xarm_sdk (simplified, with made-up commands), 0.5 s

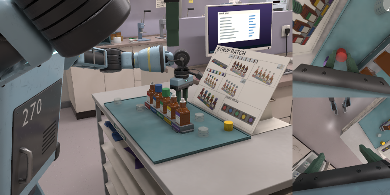R 426 -75 400, 0 0 -100, 0 100 0, 110. L 463 576 34, 1 0 -100, -65 -76 0, 31. Base. Camera 425 -631 457, -10 95 -31, 100 9 -5
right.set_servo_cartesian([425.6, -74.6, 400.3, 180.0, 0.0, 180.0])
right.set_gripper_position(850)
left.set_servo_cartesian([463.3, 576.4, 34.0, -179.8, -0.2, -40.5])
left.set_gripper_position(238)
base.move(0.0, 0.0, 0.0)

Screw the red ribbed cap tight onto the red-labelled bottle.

right.set_servo_cartesian([425.4, -74.8, 400.5, 180.0, 0.0, 180.0])
left.set_servo_cartesian([460.2, 576.7, 108.4, -180.1, -0.4, -5.7])
left.set_gripper_position(153)
base.move(0.1, 0.0, 0.0)
